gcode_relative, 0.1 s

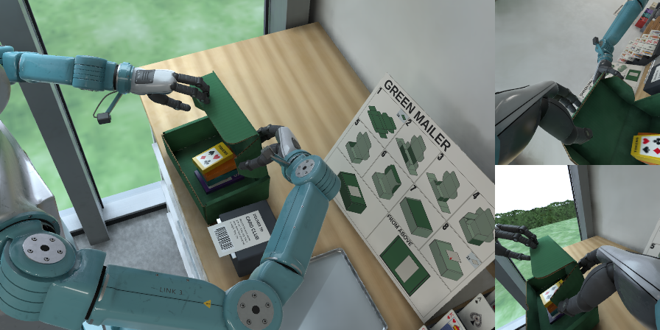R 541 -109 991, -39 68 -62, 87 49 0, 71, tips 15 4 125, 21 91 126, 4 89 126. L 504 49 1029, 62 -36 -70, -42 60 -68, 48, tips 15 -17 124, 22 -82 126, 3 -79 124. Base. Camera 70 -698 1908, 38 49 -79, 79 -62 -1

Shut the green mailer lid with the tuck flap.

T1 G91 G1 X0.0 Y0.0 Z0.0 A0.0 B0.0 C0.0 S67.5
T1 M100 (middle) 0.0 -1.0 0.0
T2 G91 G1 X1.0 Y2.7 Z0.2 A2.0 B-2.6 C-0.1 S58.9
T2 M100 (thumb) -0.5 1.3 0.0
T2 M100 (index) -0.4 -2.0 -0.1
